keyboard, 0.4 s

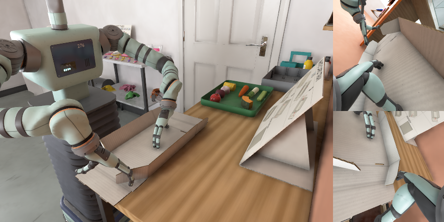R -187 413 418, -28 96 0, 96 28 0, 81, tips 13 -31 89, 17 111 89, 3 111 91. L -37 458 671, 0 100 -3, 30 2 95, 81, tips 13 32 88, 18 -110 90, 3 -111 90. Base. Camera 1315, -2 45 89, 100 4 0

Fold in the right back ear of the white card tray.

R> a3 r11 w49 q13 index 1 -1 1 L> thumb -1 -1 1 middle 0 1 0
